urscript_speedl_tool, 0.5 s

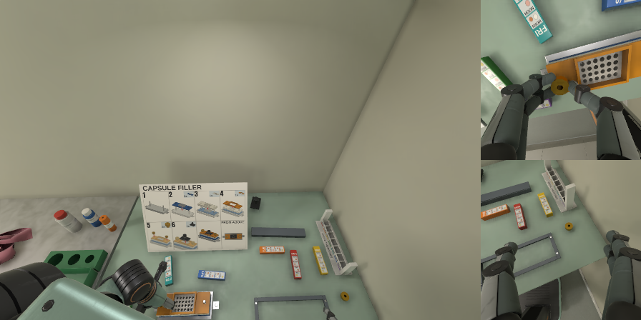R 313 661 72, 22 73 65, 95 0 -32, 126, tips 0 -75 146, 12 74 147, -12 74 147. L -253 744 134, 0 100 0, 96 0 -27, 15, tips 0 17 145, 12 -15 146, -12 -14 146. Base. Camera 823, 0 67 74, 100 0 0

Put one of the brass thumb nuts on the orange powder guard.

speedl(in_tool([0.000, 0.000, 0.000, 0.00, 0.00, 0.00]), a=5) # right
rq_move(0) # right
set_thumb([0.000, 0.000, 0.000]) # right
set_index([0.000, 0.000, 0.000]) # right
set_middle([0.000, 0.000, 0.000]) # right
speedl(in_tool([-0.004, -0.001, 0.000, 0.00, -0.01, 2.00]), a=5) # left
rq_move(254) # left
set_thumb([0.000, 0.000, 0.000]) # left
set_index([0.000, 0.000, 0.000]) # left
set_middle([0.000, 0.000, 0.000]) # left
set_base([0.000, 0.000, 0.000])
